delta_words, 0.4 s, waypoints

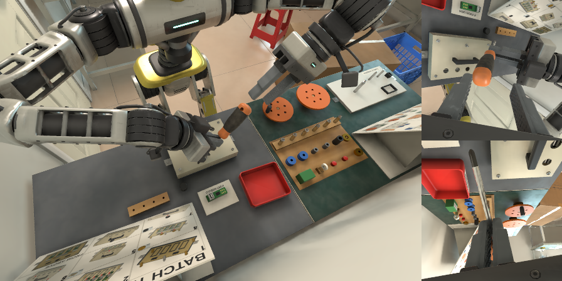R 35 460 249, 63 72 29, -52 12 85, 5. L 127 339 296, -59 77 -25, -70 -64 -31, 50. Base. Camera 1451, 4 88 48, 100 -5 0

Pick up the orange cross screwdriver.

R left 17 up 14 near 14 tipaway 9 cw 7 tipright 2 close 5 L left 19 near 22 tipnear 1 B500500500
